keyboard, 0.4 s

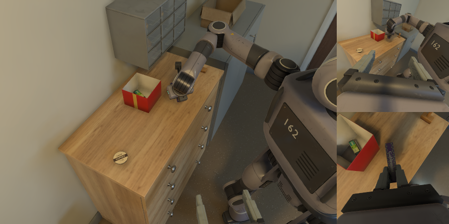R 41 750 755, -6 82 57, 95 -12 27, 22. L 121 541 213, -7 28 96, 99 -4 9, 94. Camera 864, 0 75 66, 100 0 0

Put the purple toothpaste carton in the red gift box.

R> a37 r30 s9 k2 q15 l5 x10
